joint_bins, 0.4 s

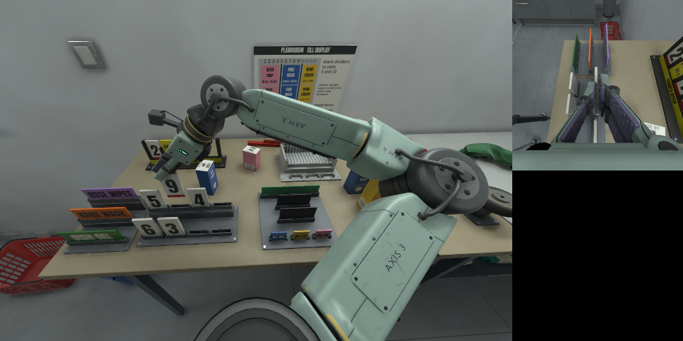R joints 56 108 -62 122 -44 60 -23, 556 233 177, -4 70 -71, 100 6 0, 5. Torso joints 596. Base. Camera 241 1 455, 76 1 -65, 1 -100 0

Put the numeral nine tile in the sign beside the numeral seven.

107 134 129 70 136 162 108 0 128 128 128 128
